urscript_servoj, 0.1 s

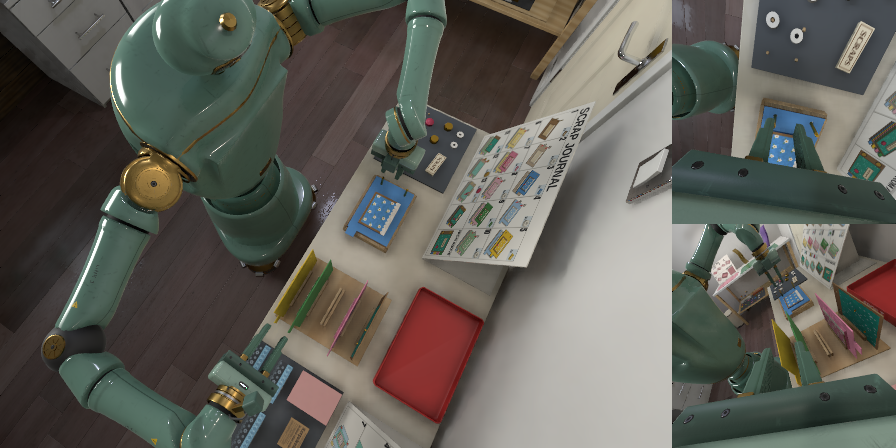R joints 69 82 -48 88 -65 109 80, 465 -368 190, -2 91 -42, 95 -12 -29, 30. L joints 132 28 -117 109 -96 83 -42, 494 112 94, 0 0 -100, 100 0 0, 28. Torso joints 187. Base. Camera 577 -314 920, -16 27 -95, 87 50 0
servoj([1.1959, 1.4363, -0.8292, 1.5439, -1.1339, 1.8971, 1.3898]) # right
rq_move(184) # right
servoj([2.3029, 0.4873, -2.0465, 1.8987, -1.6698, 1.4426, -0.7292]) # left
rq_move(191) # left
set_torso([0.187])
set_base([0.000, 0.000, 0.0000])

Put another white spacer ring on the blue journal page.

servoj([1.1245, 1.5413, -0.8498, 1.5953, -1.0915, 1.8469, 1.1616]) # right
servoj([2.3289, 0.6464, -2.1099, 2.0274, -1.7234, 1.4303, -0.7535]) # left
rq_move(197) # left
